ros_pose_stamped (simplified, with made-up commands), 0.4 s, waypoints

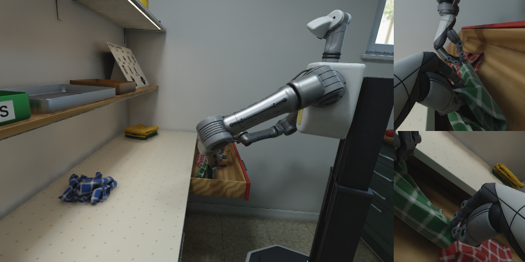R 573 -224 778, 17 8 -98, 93 33 19, 0, tips 18 44 134, 25 59 135, 6 56 135, -11 52 132. L 546 -44 798, 20 -24 -95, -17 95 -27, 0, tips 18 -49 132, 25 -62 133, 6 -59 137, -11 -60 132. Base. Camera 164 1074 1313, 38 -89 -26, -91 -41 7
right_pose: {position: {x: 0.5734, y: -0.2238, z: 0.7778}, orientation: {x: 0.574, y: 0.814, z: 0.081, w: 0.047}}
right_gripper: {position: 0.0000}
right_thumb: {thumb_x: 0.0175, thumb_y: 0.0442, thumb_z: 0.1336}
right_index: {index_x: 0.0252, index_y: 0.0585, index_z: 0.1355}
right_middle: {middle_x: 0.0060, middle_y: 0.0563, middle_z: 0.1354}
right_ring: {ring_x: -0.0111, ring_y: 0.0517, ring_z: 0.1315}
left_pose: {position: {x: 0.5458, y: -0.0443, z: 0.7976}, orientation: {x: -0.097, y: 0.983, z: -0.130, w: 0.090}}
left_gripper: {position: 0.0000}
left_thumb: {thumb_x: 0.0184, thumb_y: -0.0485, thumb_z: 0.1322}
left_index: {index_x: 0.0253, index_y: -0.0623, index_z: 0.1332}
left_middle: {middle_x: 0.0056, middle_y: -0.0587, middle_z: 0.1370}
left_ring: {ring_x: -0.0109, ring_y: -0.0597, ring_z: 0.1317}
base: {forward: 0.0000, left: 0.0000, turn_left: 0.000}

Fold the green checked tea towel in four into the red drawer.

right_pose: {position: {x: 0.5919, y: -0.2140, z: 0.7871}, orientation: {x: 0.584, y: 0.804, z: 0.098, w: 0.058}}
right_thumb: {thumb_x: 0.0185, thumb_y: 0.0532, thumb_z: 0.1306}
right_index: {index_x: 0.0234, index_y: 0.0516, index_z: 0.1329}
right_middle: {middle_x: 0.0063, middle_y: 0.0529, middle_z: 0.1338}
right_ring: {ring_x: -0.0111, ring_y: 0.0523, ring_z: 0.1315}
left_pose: {position: {x: 0.5729, y: -0.0336, z: 0.8089}, orientation: {x: -0.078, y: 0.983, z: -0.127, w: 0.105}}
left_thumb: {thumb_x: 0.0201, thumb_y: -0.0553, thumb_z: 0.1294}
left_index: {index_x: 0.0238, index_y: -0.0553, index_z: 0.1305}
left_middle: {middle_x: 0.0056, middle_y: -0.0527, middle_z: 0.1340}
left_ring: {ring_x: -0.0109, ring_y: -0.0598, ring_z: 0.1315}
